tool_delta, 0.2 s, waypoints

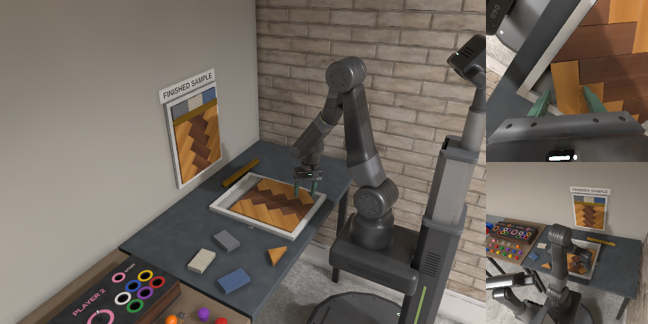R 220 908 1319, -10 99 -2, -97 -11 -20, 64. Base. Camera 946, -2 49 87, 100 5 0

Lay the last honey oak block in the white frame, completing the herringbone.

R501502486501500500500 B500500500
